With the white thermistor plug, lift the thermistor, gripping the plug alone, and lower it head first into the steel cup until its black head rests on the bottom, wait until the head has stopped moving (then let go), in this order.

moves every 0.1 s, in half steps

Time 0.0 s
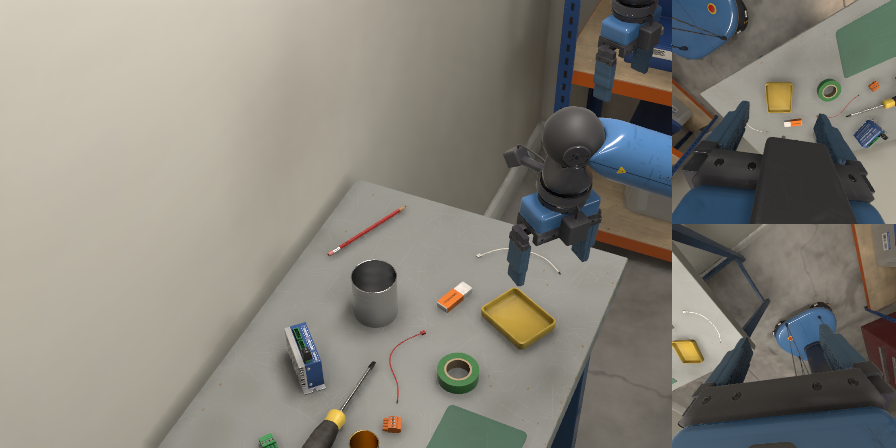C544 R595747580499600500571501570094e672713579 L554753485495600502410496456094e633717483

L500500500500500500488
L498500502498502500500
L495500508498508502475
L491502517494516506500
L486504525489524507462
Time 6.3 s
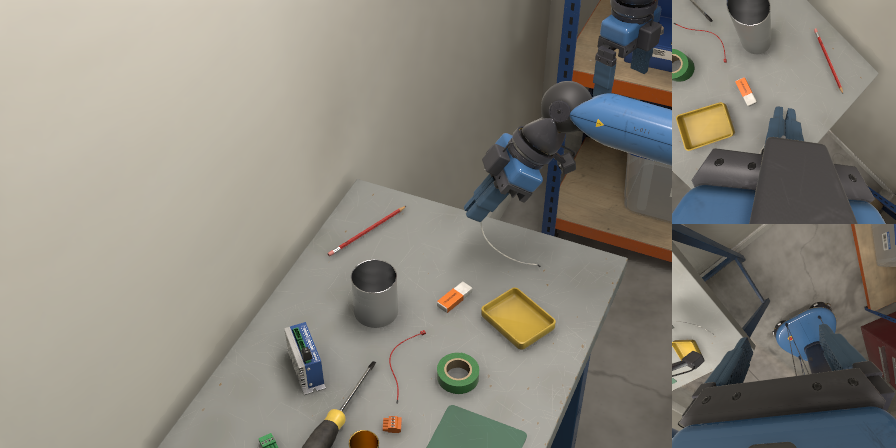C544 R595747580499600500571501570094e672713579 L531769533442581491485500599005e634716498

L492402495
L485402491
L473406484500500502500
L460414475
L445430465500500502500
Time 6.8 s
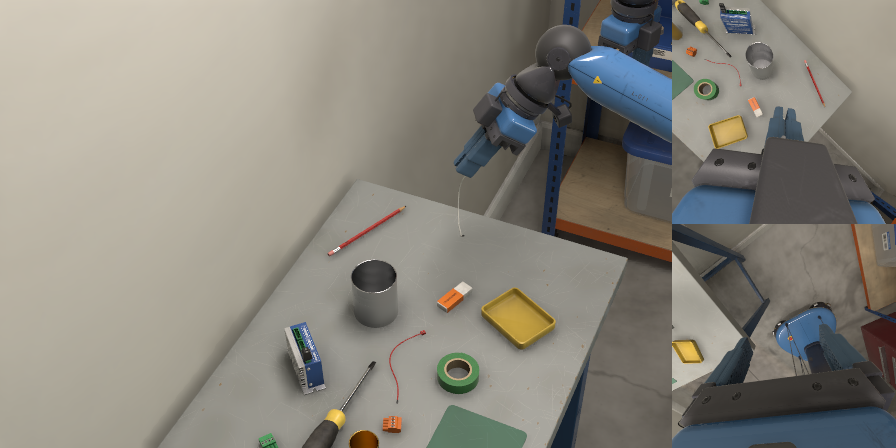C544 R595747580499600500571501570094e672713579 L526744529441581492486500599005e629715498

L431444456
L424462450498500504500
L420476447
L424490450500500504500
L428496452
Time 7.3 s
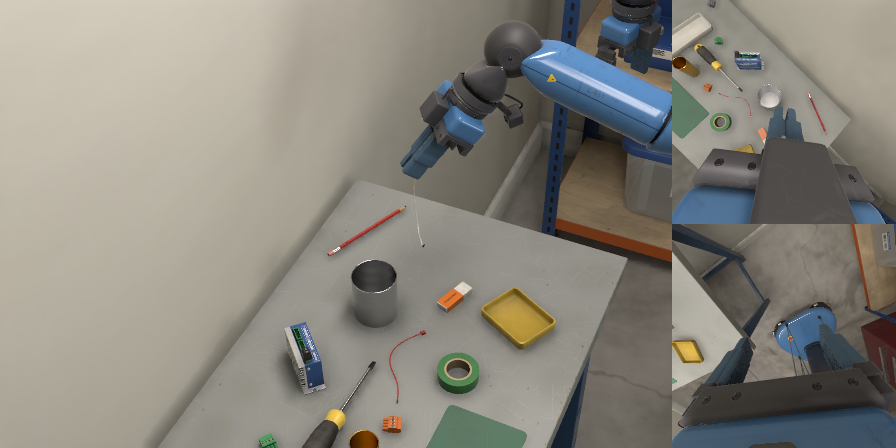C544 R595747580499600500571501570094e672713579 L505734516440579491486500599005e614708497

L437498459500500504500
L447498464
L458500473
L468500479500500502500
L479498486
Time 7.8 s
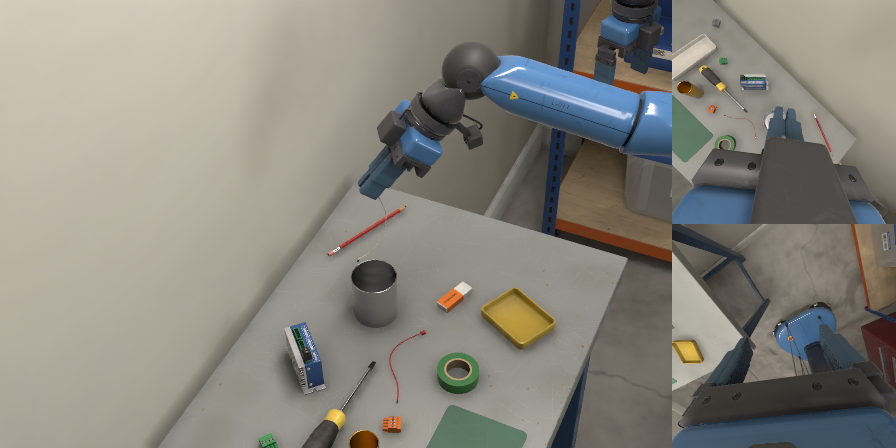C544 R595747580499600500571501570094e672713579 L491734507438578491486500599005e604701495

L489498491
L494498496
hold
hold
hold
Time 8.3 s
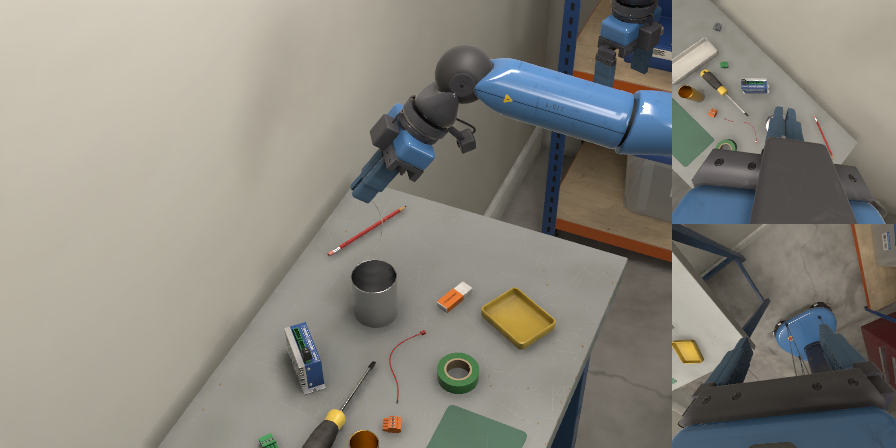C544 R595747580499600500571501570094e672713579 L489734506438578491486500599005e603700495

hold
hold
hold
hold
hold
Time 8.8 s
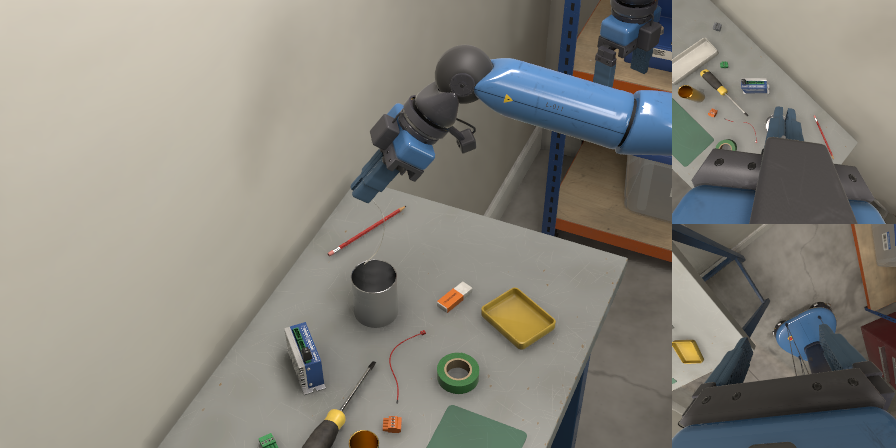C544 R595747580499600500571501570094e672713579 L489734506438578491486500599005e603700495

hold
hold
hold
hold
hold
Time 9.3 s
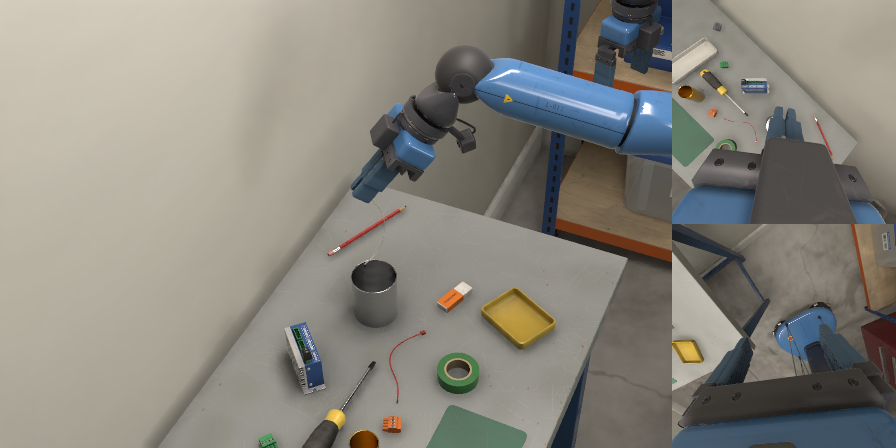C544 R595747580499600500571501570094e672713579 L489734506438578491486500599005e603700495

hold
hold
hold
hold
hold
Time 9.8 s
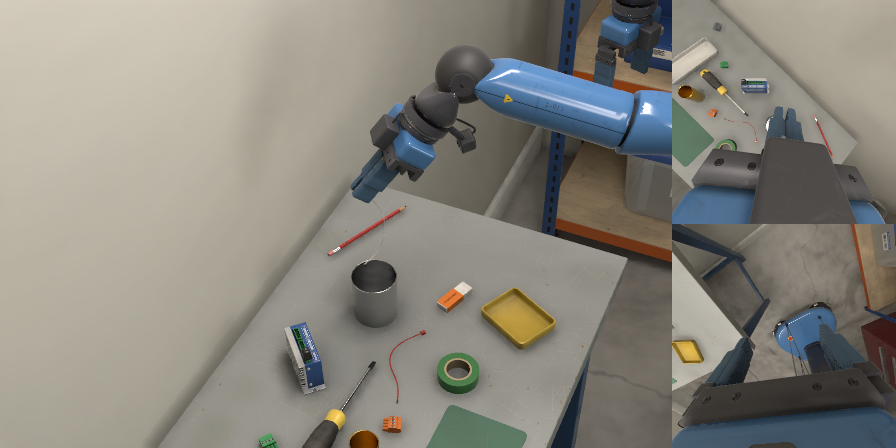C544 R595747580499600500571501570094e672713579 L489734506438578491486500599005e603700495

L500504500
L500508500
L500516500
L502526500
L502536500
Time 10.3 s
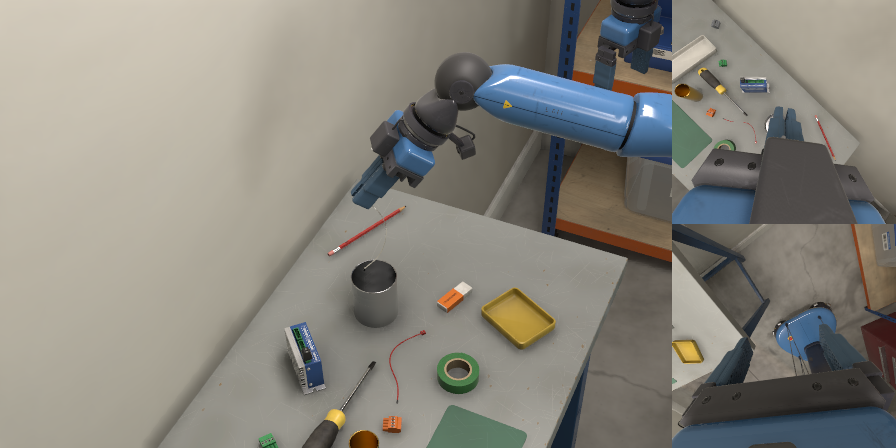C544 R595747580499600500571501570094e672713579 L489738506438578491485500599005e603700495

L500542502
L500550502
L500554500
L502554500
L502552500
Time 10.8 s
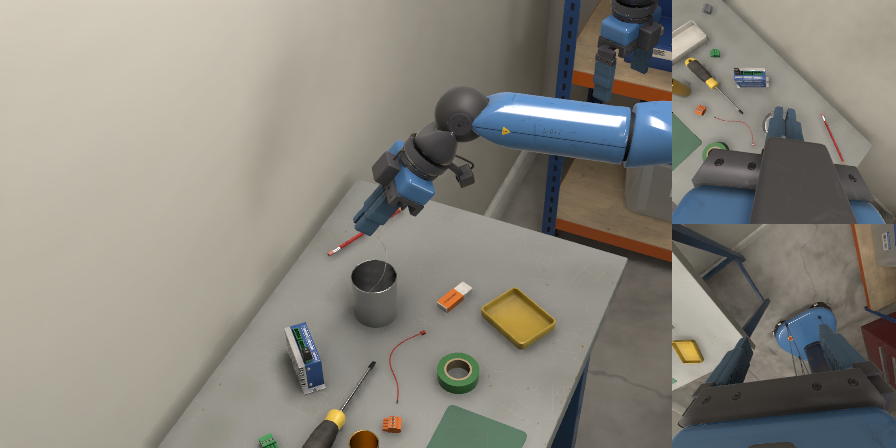C544 R595747580499600500571501570094e672713579 L489752506438578491485500599005e603701495

L500544500
L500536500
L502530500
L502528500
L502524500
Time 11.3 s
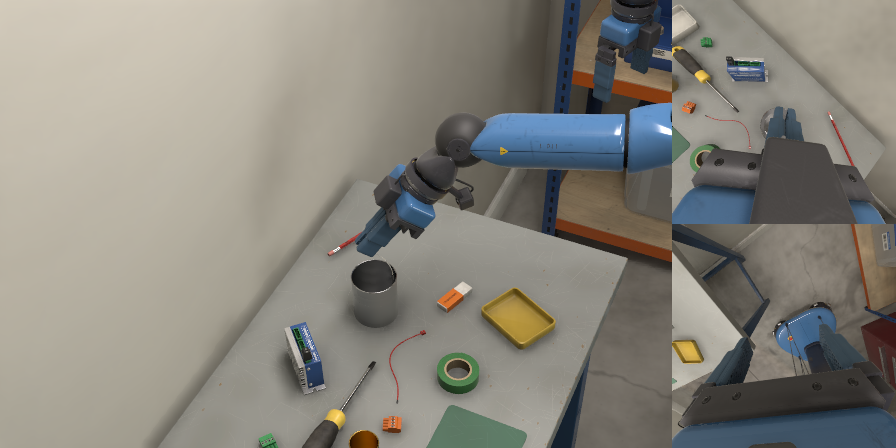C544 R595747580499600500571501570094e672713579 L489762506438578491485500599005e602699495

L500522500
L500516500
L500510500
hold
hold
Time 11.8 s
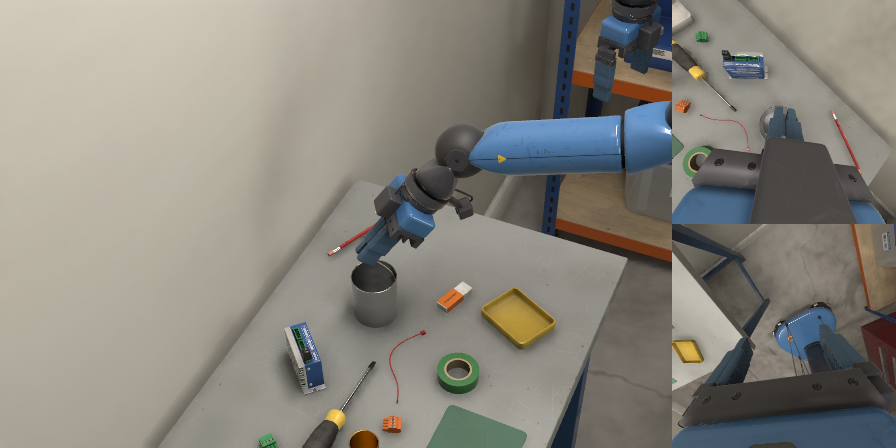C544 R595747580499600500571501570094e672713579 L489766506438578491486500599005e600698495

hold
L502500500
hold
hold
hold
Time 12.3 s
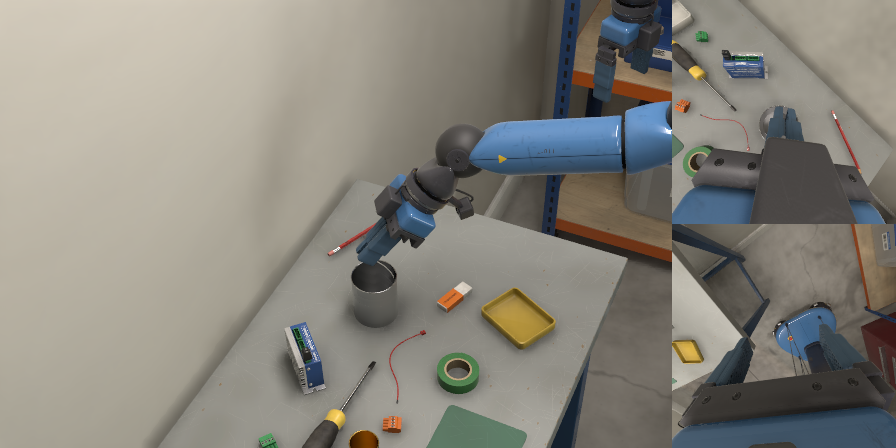C544 R595747580499600500571501570094e672713579 L489766506438578491486500599005e600698495

hold
hold
hold
hold
hold
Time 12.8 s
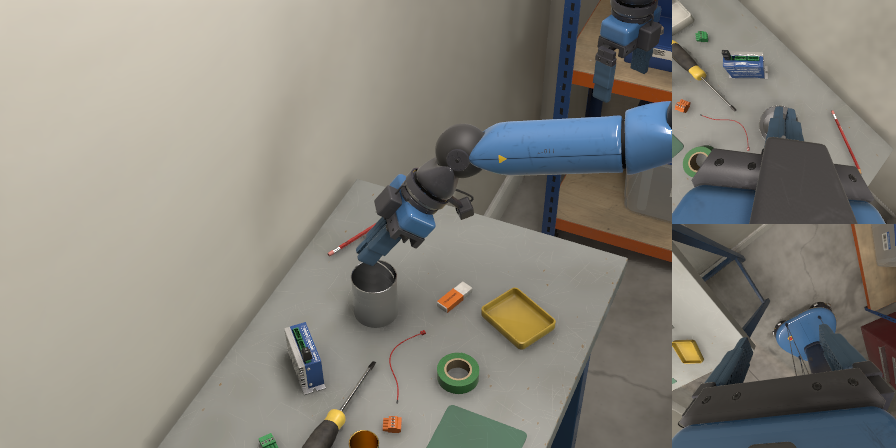C544 R595747580499600500571501570094e672713579 L489766506438578491486500599005e600698495

hold
hold
hold
hold
hold
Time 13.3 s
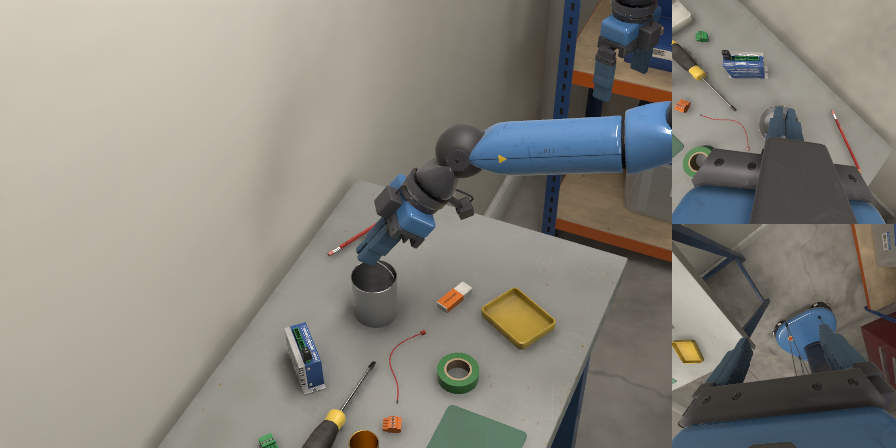C544 R595747580499600500571501570094e672713579 L489766506438578491486500599005e600698495

hold
hold
hold
hold
L500500500500500500529
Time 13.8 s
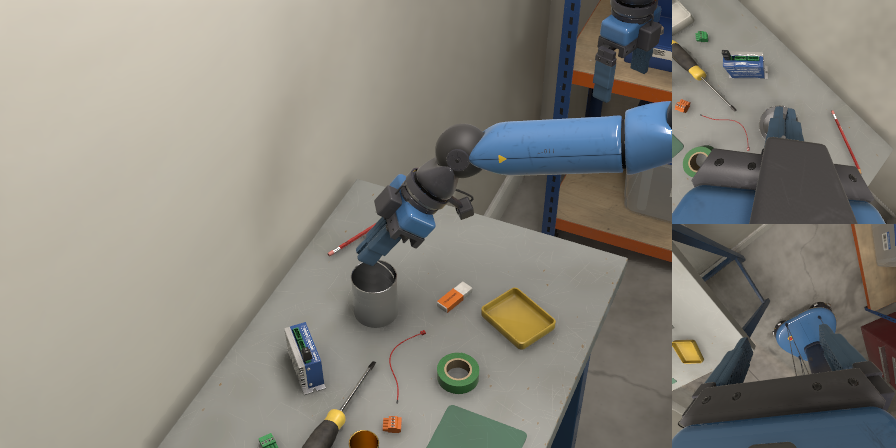C544 R595747580499600500571501570094e672713579 L489766506438578491486500599005e600698495

hold
hold
hold
hold
hold
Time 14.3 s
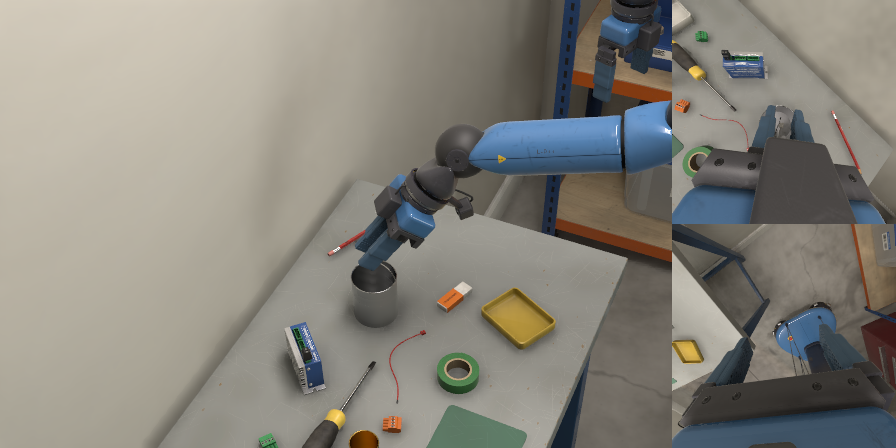C544 R595747580499600500571501570094e672713579 L489767506438578491486500599032e600698495

hold
hold
L502496500500500500516
L504490500
L506478500500500500517
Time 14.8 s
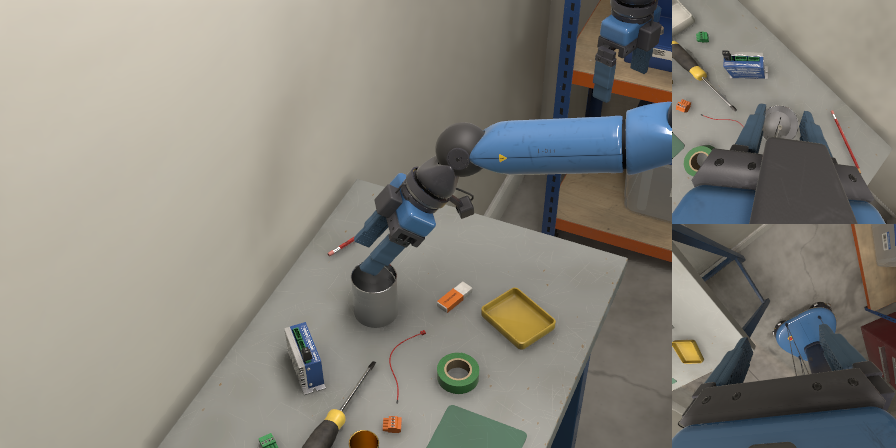C544 R595747580499600500571501570094e672713579 L489766506438578491486500599050e601699495

L510466501
L518454503500500500516
L528444504
L536440505
L546442506
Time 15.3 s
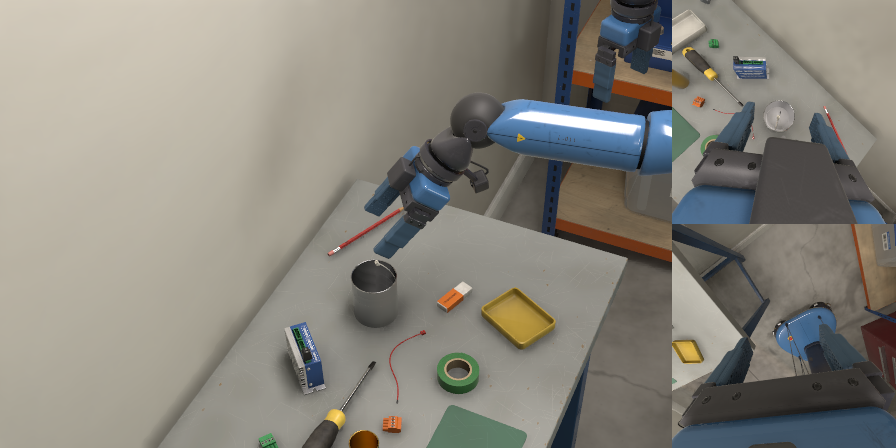C544 R595747580499600500571501570094e672713579 L495753507438578491486500599080e610705494

L546452506
L538462507
L528474504
L518484501
L508492501
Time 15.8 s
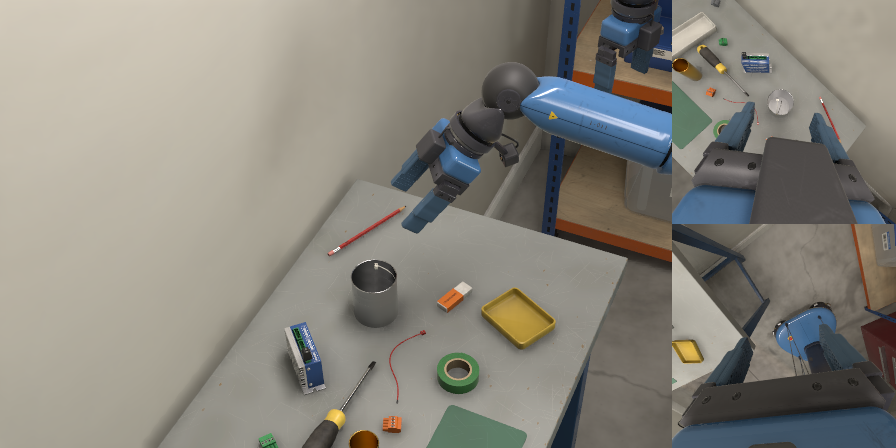C544 R595747580499600500571501570094e672713579 L504743508438578491486500599080e618710494

L502496500
hold
hold
hold
hold
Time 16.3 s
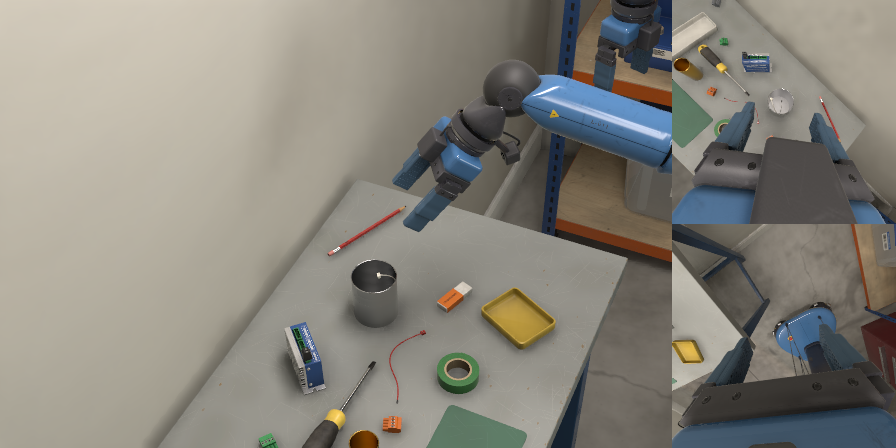C544 R595747580499600500571501570094e672713579 L505743508438578491486500599080e618710494

hold
hold
hold
hold
hold
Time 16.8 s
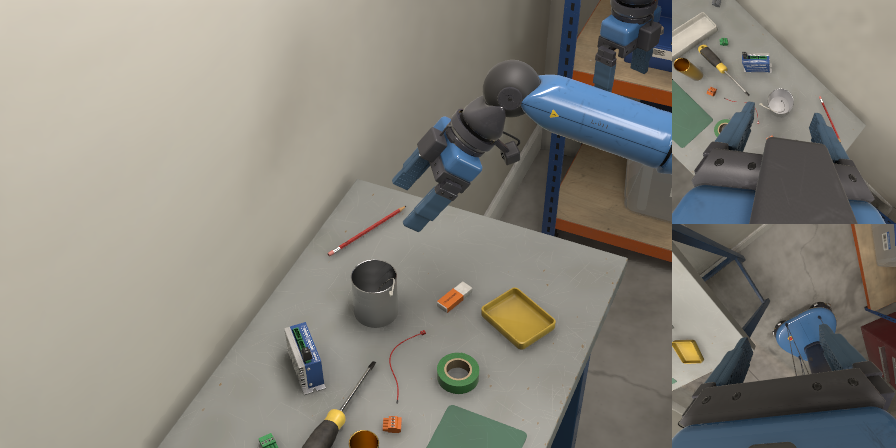C544 R595747580499600500571501570094e672713579 L505743508438578491486500599080e618710494

hold
hold
hold
hold
hold
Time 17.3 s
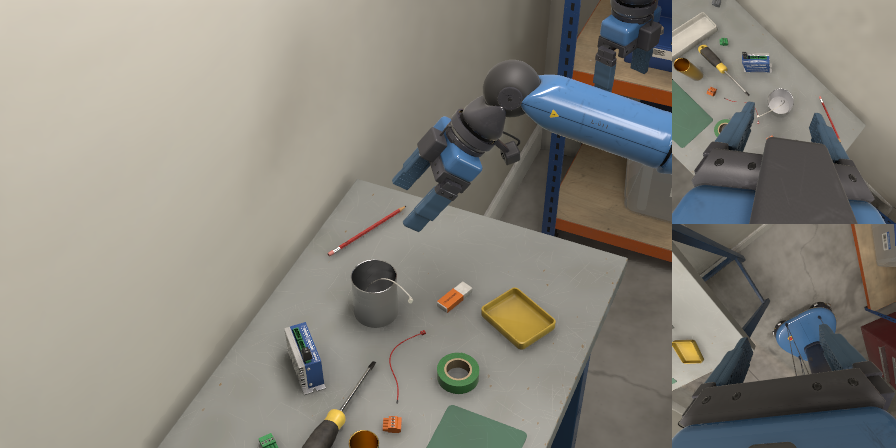C544 R595747580499600500571501570094e672713579 L505743508438578491486500599080e618710494

hold
hold
hold
hold
hold
